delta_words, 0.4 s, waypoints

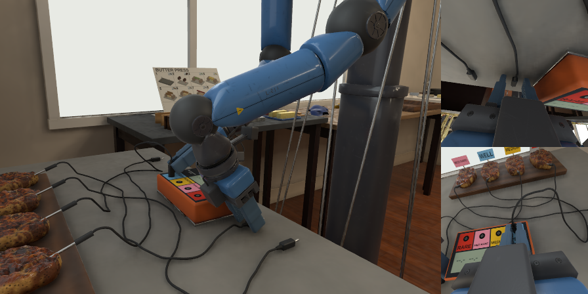R -93 221 693, -71 56 -43, -52 0 85, 11. L 58 274 548, 43 86 28, -55 0 84, 36. Base. Camera 1132, 1 25 97, 100 -2 0

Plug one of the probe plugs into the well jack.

R up 1 away 1 tipaway 0 close 11 L right 1 up 1 away 1 tipaway 0 B500500500
